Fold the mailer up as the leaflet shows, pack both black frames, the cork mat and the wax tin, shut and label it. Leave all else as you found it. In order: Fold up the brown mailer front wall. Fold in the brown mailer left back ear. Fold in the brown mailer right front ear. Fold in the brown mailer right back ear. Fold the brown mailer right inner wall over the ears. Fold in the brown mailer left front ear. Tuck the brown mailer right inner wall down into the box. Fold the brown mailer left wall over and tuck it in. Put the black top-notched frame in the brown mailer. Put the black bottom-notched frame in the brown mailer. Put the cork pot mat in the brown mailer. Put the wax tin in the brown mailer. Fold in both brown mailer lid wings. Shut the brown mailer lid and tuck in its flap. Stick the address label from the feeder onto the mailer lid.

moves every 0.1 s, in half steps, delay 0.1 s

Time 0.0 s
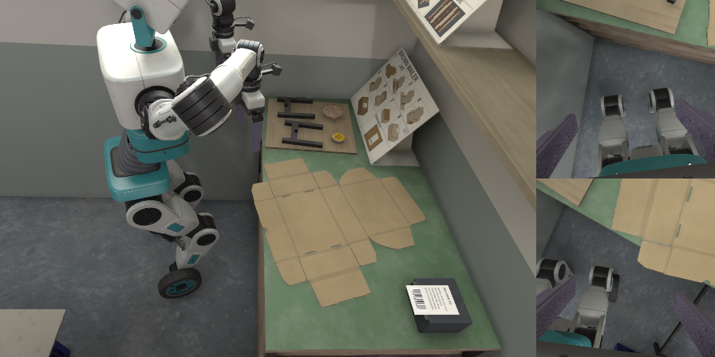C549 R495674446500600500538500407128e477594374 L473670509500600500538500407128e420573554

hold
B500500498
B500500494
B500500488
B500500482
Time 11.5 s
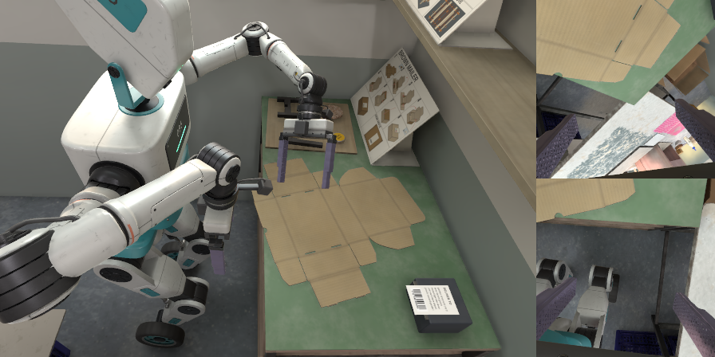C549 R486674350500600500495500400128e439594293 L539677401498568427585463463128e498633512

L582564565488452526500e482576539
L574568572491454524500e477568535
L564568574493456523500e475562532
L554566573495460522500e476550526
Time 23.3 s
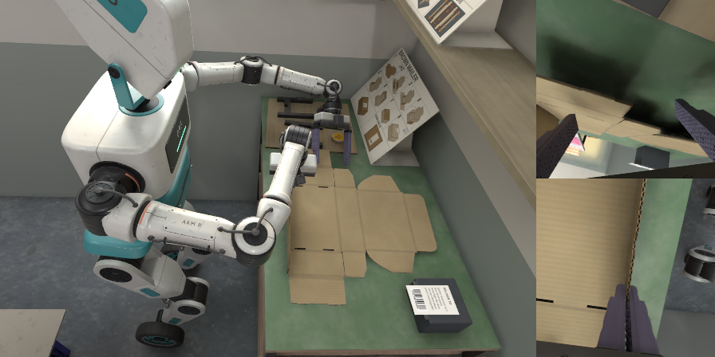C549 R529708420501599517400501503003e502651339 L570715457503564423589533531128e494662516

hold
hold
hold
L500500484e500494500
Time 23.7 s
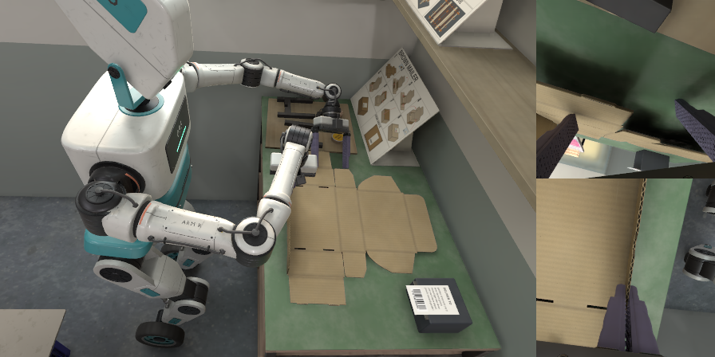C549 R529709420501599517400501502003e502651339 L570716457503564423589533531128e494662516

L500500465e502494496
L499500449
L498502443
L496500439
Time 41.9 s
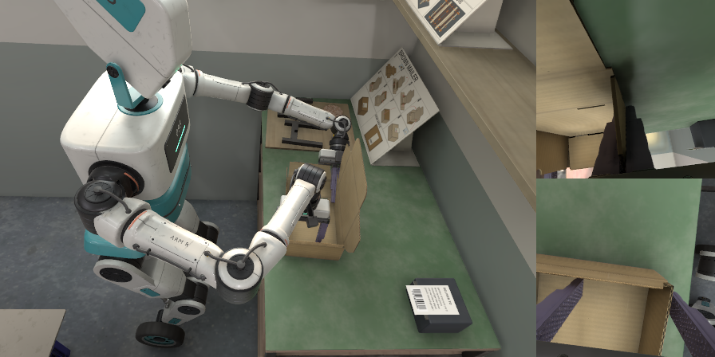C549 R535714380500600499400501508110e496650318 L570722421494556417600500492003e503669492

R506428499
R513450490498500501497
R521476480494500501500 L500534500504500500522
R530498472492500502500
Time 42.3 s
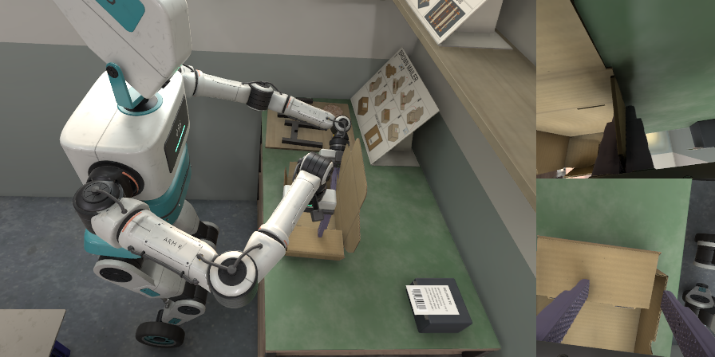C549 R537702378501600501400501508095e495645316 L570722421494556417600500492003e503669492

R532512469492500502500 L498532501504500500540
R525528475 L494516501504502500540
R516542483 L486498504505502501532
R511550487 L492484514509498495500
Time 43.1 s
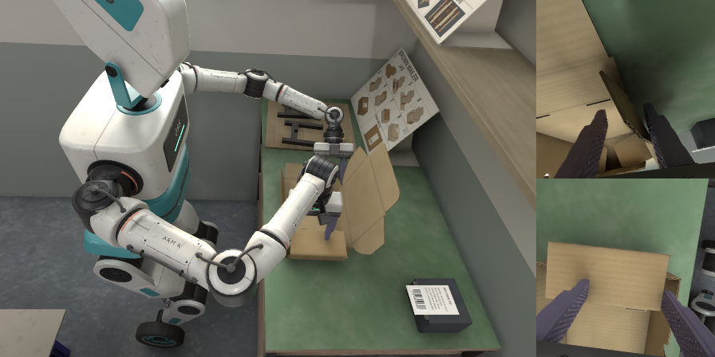C549 R541704377504600501400503505095e495645316 L567719429505567426599486494049e497664509

R509550476510506508500 L502508546526496473497e469470561
R509550476519506507500 L500508542527496474500
R509548476523506507500 L495506538526494477496
R509546476518506506500 L477504523527492483500
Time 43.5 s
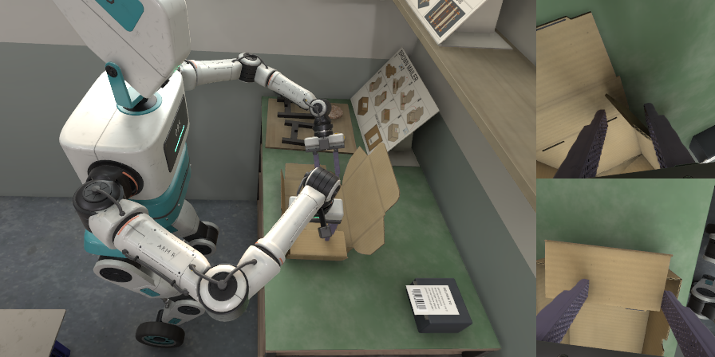C549 R541704376504598519400503505096e490649308 L566719438523577441594467493048e491658521

R509546480511508507500 L455504504530492491500
R509546485504506507500 L448506480533490496500
L452506459532488499500
L468506440526490500500
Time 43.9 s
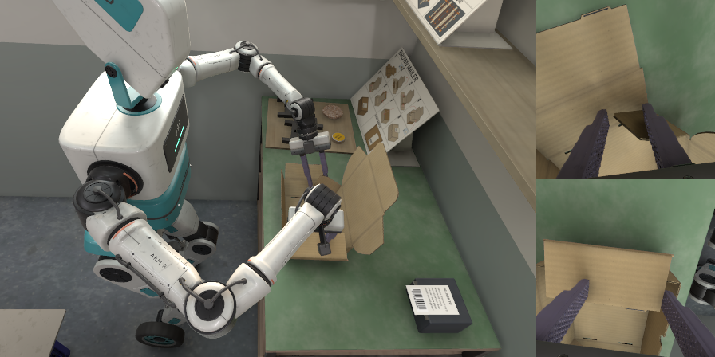C549 R541704375505596526400503505095e487651304 L555719435532587462593463492046e492650521

L487506433517494501500
L513506433510496501500
L534504440505498501500
L541504452
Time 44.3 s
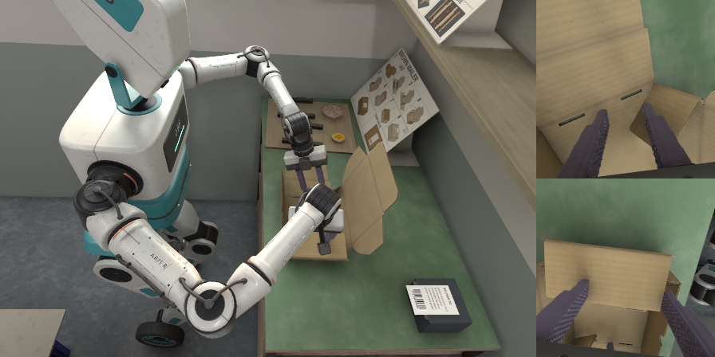C549 R541704375505596526400504505095e487651304 L556719422533590472593464492045e502649507

L539504467
L519506500
L495504531497502502500
L479506562496502500500
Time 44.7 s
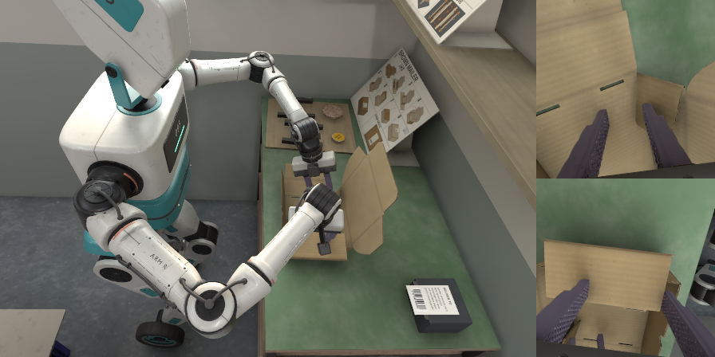C549 R541704375505596526400504505095e487651304 L559719421532590471593464492045e502649506

L471506579496502500479
L466508586
L465508585500500507460
L460508581506498517460e457486552
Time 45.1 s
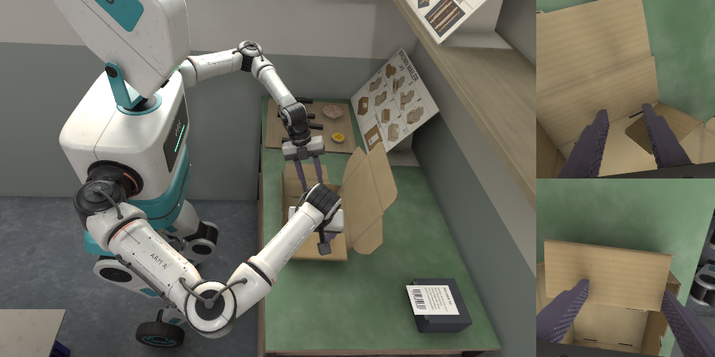C549 R541704375505597526400504505095e487651304 L550719439532589469593464492035e491649523

R508546490 L453508576511498529465e472482531
L446508566513498532500e480480521
L442508559513498532500e483488518
L435508540510500524500e479494520
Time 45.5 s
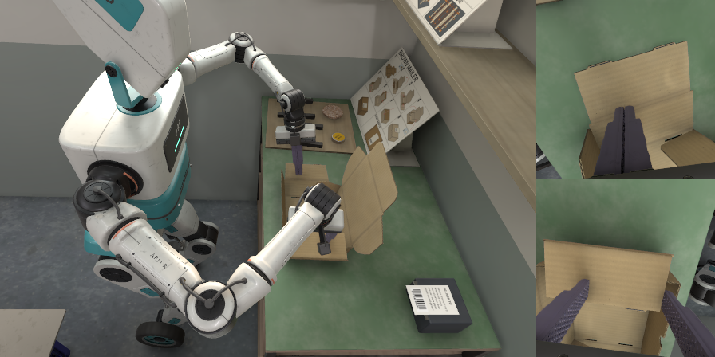C549 R541704375505597526400504505095e487651304 L538720454513596476599485492000e485646530

L435508516506500513500e476496522
L450508495504500507500
L470506478501500506500
L495506456501500506500
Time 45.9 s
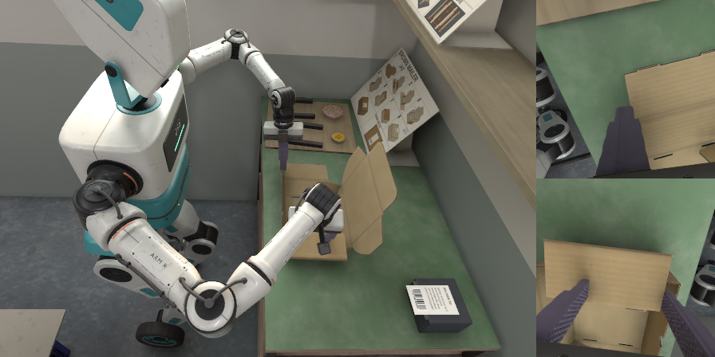C549 R541704375505597526400504505095e487651304 L526720455507597478599491492000e482645532

L516506441501500506500
L533504442
L543506443498500504500
L549510442
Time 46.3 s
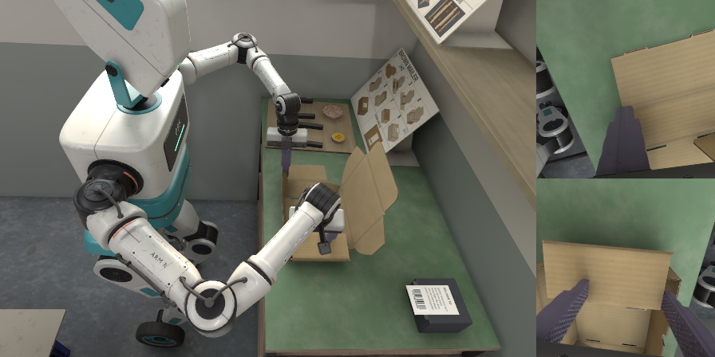C549 R543704375507597525400506506096e487651304 L532719446505598481600494493000e491645523

L549512446
L540512438
R498542492499506514500 L527510429
L507506428
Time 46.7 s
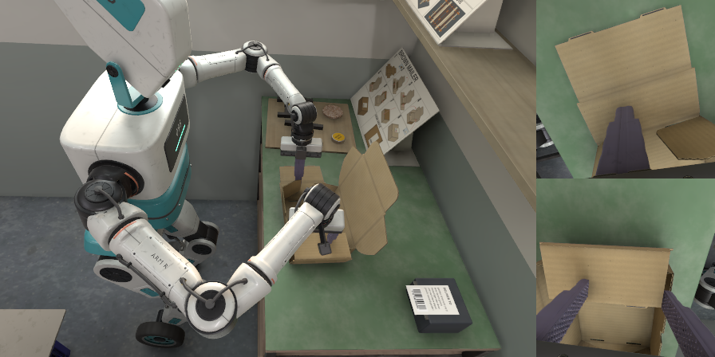C549 R543705374507597525400506505096e487651304 L540720434504598480600495492000e500647511

L495504435e524496455
L488504446
L488504461
L494502478
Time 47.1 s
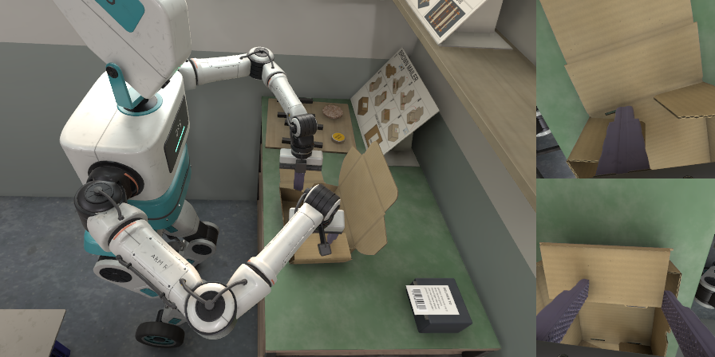C549 R543705374508596525400506505096e487651304 L538721422504598480600494492000e504646503

R496540493
hold
L502504499
hold
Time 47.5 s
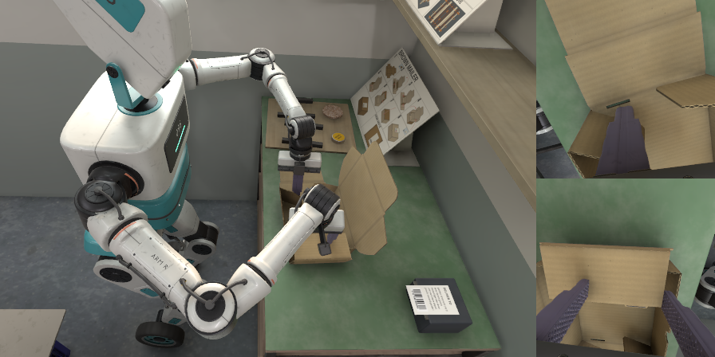C549 R543705374508597525400506506096e487651304 L537720422504598479600494492000e504646503

L505504504
L512504523
L519504547
L528504572
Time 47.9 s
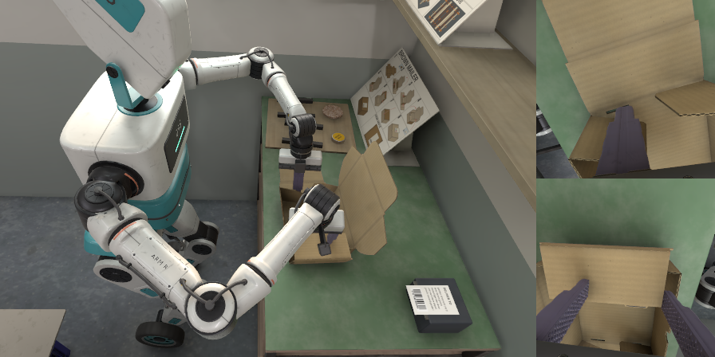C549 R543705374508596525400506506096e487651304 L539721427504598479600494492000e502646507

L534502590501500502510
L535502600504502502509
L536502605511504503513
L540502612518506503500
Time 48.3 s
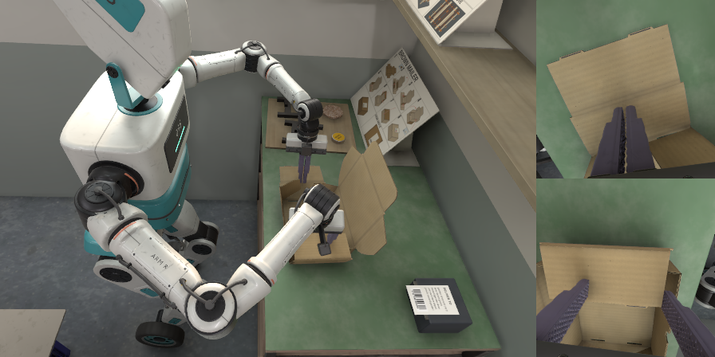C549 R543705374508597525400506506096e487651304 L545720448503598482599495490008e496646517

L543502612522508505507e495484508
L540504604522508505500e500486500
L533506585518506503500e502492499
L523512556514504503500e502498496
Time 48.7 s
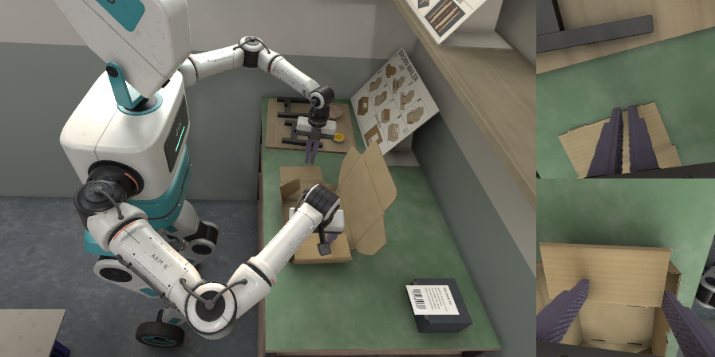C549 R543705374508597525400507506096e487651304 L553720471499600496599500484015e495644518

L516520530508504502500e502500496
L510532508504502500500e502510496
L504534495
L501522486
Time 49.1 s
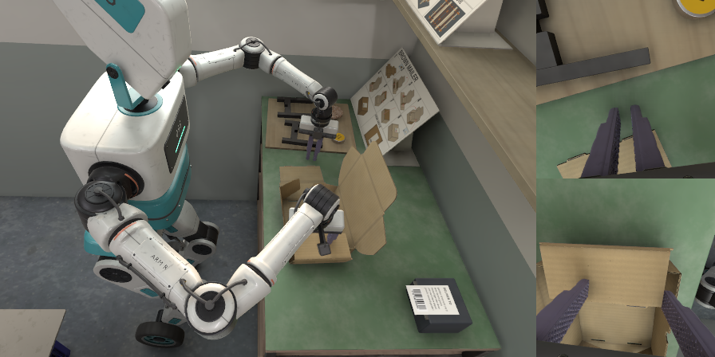C549 R543705374508597525400507506096e487652304 L554726474499600500599501483015e496646517

L502508480
L502508476
L502508476
hold
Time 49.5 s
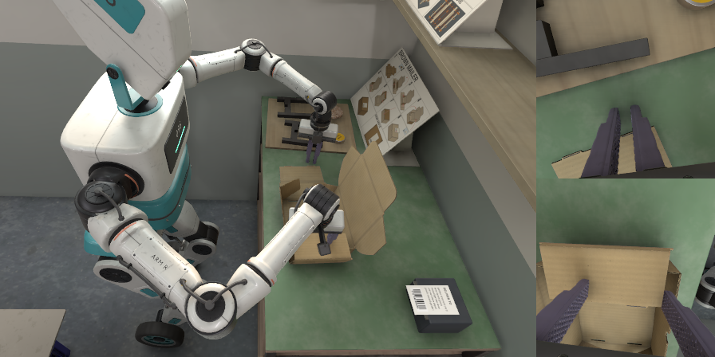C549 R543705374508597525400507506096e487652304 L555726472499600501599501484015e497646516

hold
hold
L498490485
L493470476499500503514
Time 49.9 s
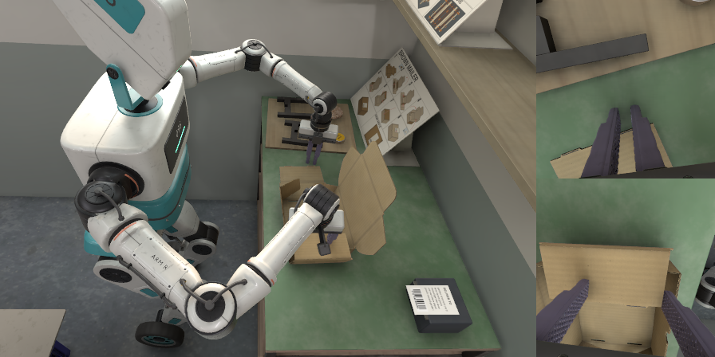C549 R543705374508597525400507506096e487652304 L554725470499600500599501483015e497645515

L491442470
L488426461498500501540
L484426444498498501540
L481436427496496500540
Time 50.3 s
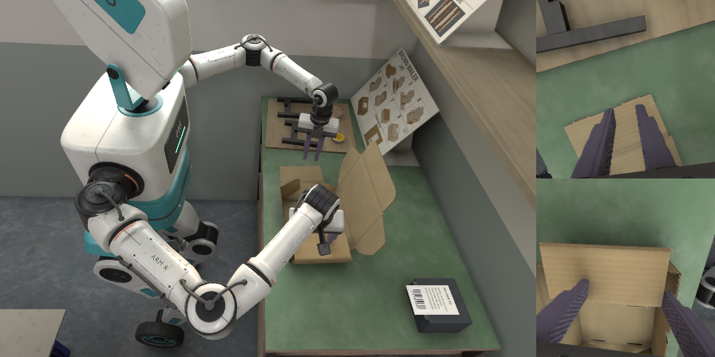C549 R543705374508597525400507506096e487652304 L551710462499600500599501484049e498639514

L479452408494492501532
L477466397494490501500
L482478401493492500500
L487490414493494500500e519486458
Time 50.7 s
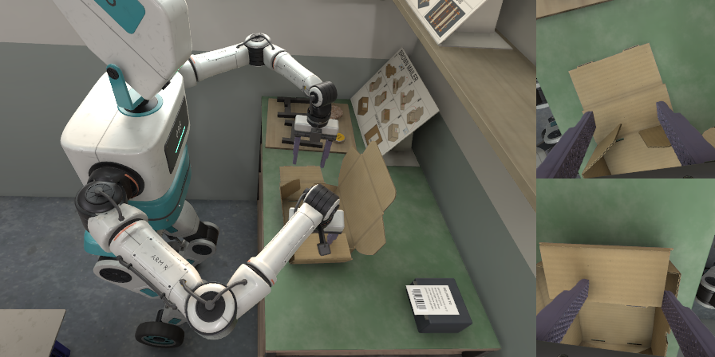C549 R543705374508596525400507506096e487652304 L545701441500600495600500490081e502635505

L494510433496496500500e517494462
R496536493498504515500 L502526450498498501500
R499520494491498515500 L505536469
R500504493486490516500 L506538487
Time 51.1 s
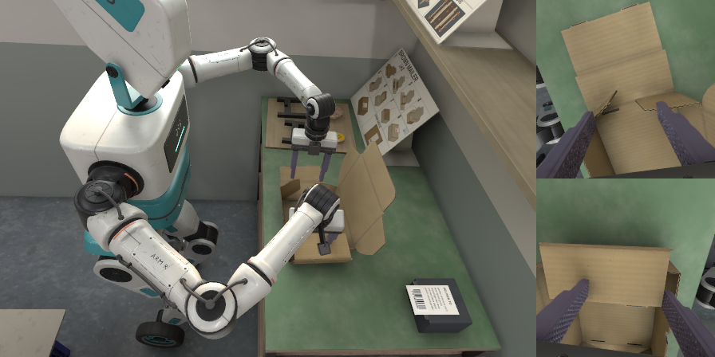C549 R543705374506597522400506505096e488650305 L544704429500600494600500492081e505636497

R506492491484476512500 L504538495
R510486489485460507500 L502538499
R514492484491448501503 L501540502
R517500478495442499500
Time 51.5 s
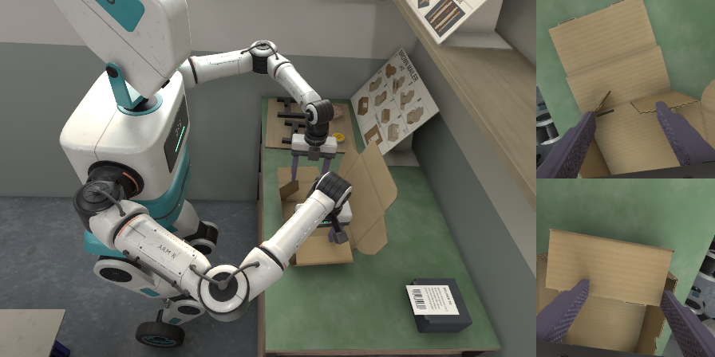C549 R544702371499599513403502477095e492647311 L545706428502600492600498492080e506637498

R516504476495440499500
R517504478495440499500
R517506478497440495500
R519506477500440493500
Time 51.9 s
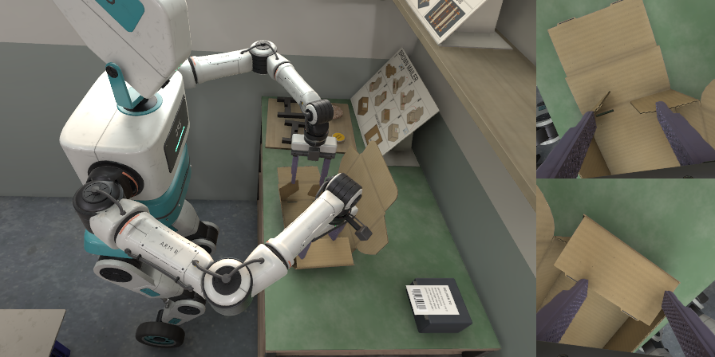C549 R547702366497600508423503437098e493646313 L545706428502600492600498492080e506637498

R521510480508442490500
R521514485516446488500
R522518489526450484500
R525520494532454483500
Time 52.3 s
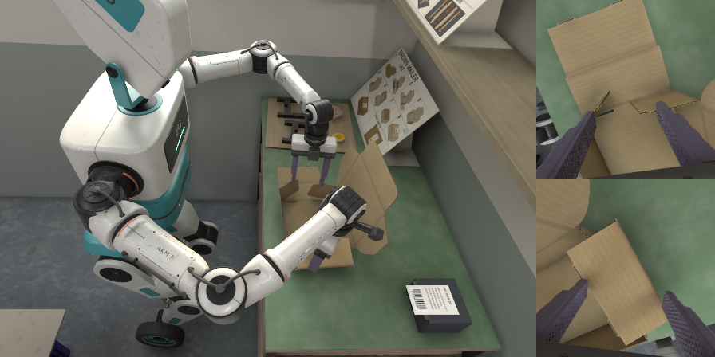C549 R551704363502598520456518412098e489649307 L545706428502600492600498492080e506637498

R526522496535456481500
R524522497535458481500
R520520497528466485500
R515516498522476489500
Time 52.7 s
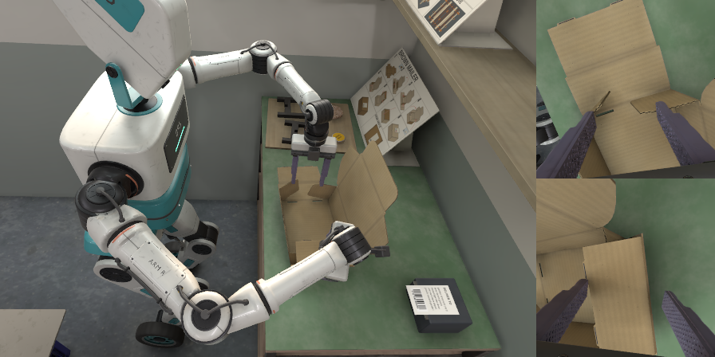C549 R555707362504589545488545412098e484656302 L545706428502600493600498492080e506637498

R511512498511488495500
hold
hold
R505504501503496501496 L499540503501500506482
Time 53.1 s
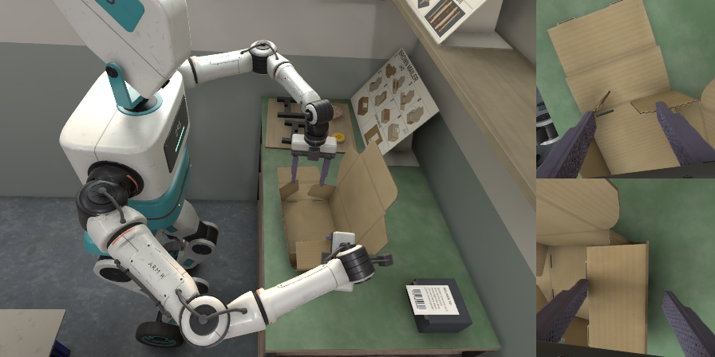C549 R556708362504586550494551414098e484658302 L545706428502600492600497492080e506637498

R508504505507492500488 L499540503501500506471
R509504511509490499500
R509502515510488501477
R507498519507488500500
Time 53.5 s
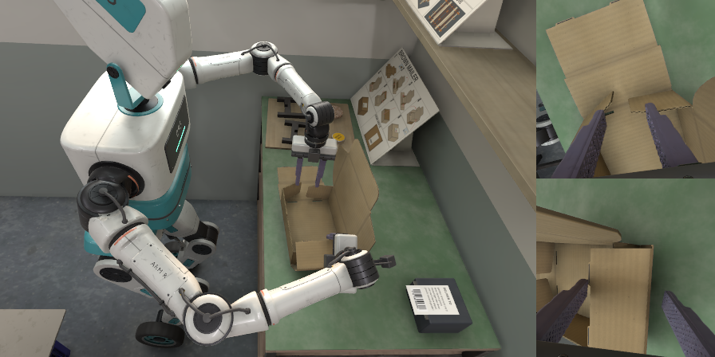C549 R557708364500583556500556417079e486659304 L545708428501600493600499491049e506638497

R505498520503492501485 L499524503
R505500520498494501500
R504500518496494500490
R503500520493494500500
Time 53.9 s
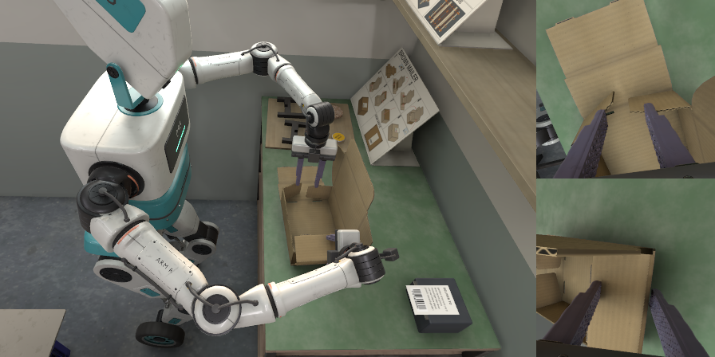C549 R557707368496583556505556417054e489659308 L545708428500600493600499491049e506638497

R502502518487494498492
R502504518485494498500 L499524503501498502500
R502506515485494498500
R502504511490496499500
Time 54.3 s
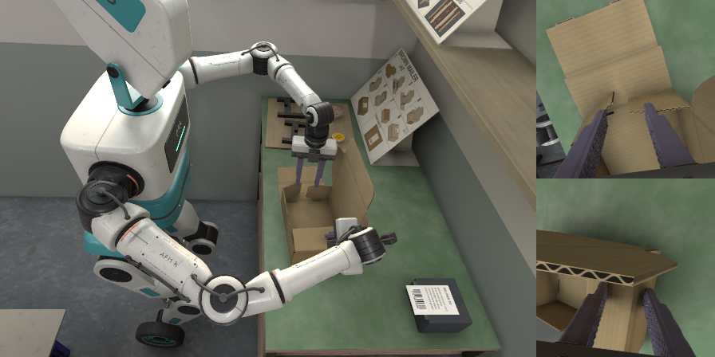C549 R557708372495588546510547412047e492656312 L545708429501600493600499492049e506638498

hold
hold
hold
R501508502483500499497
